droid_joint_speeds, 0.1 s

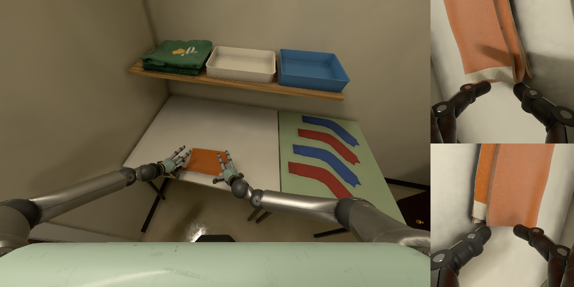R joints 30 35 -88 98 24 -49 56, 519 -57 795, 71 20 -67, 64 19 74, 26, tips 0 -23 145, 23 98 134, 0 21 146, -23 103 129. L joints 31 54 -73 92 -8 -11 56, 556 197 796, 57 -46 -68, -53 43 -73, 27, tips 0 23 145, 23 -100 131, 0 -22 146, -23 -102 129. Torso joints 837. Base. Head 0 53. Camera 129 1 1555, 61 0 -80, 0 -100 0

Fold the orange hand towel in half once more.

[-0.01, 0.14, 0.01, 0.16, 0.01, -0.02, -0.02, 0.79, 0.000, 0.000, 0.000, 0.000, 0.016, -0.009, 0.000, 0.000, 0.000, 0.000, 0.000, 0.000, 0.00, 0.11, 0.03, 0.08, -0.04, 0.04, 0.03, 0.79, 0.000, 0.000, 0.000, 0.000, 0.000, 0.000, 0.000, 0.000, 0.000, 0.000, 0.000, 0.000, 0.000, 0.000, 0.000, 0.00, 0.00, 0.00]
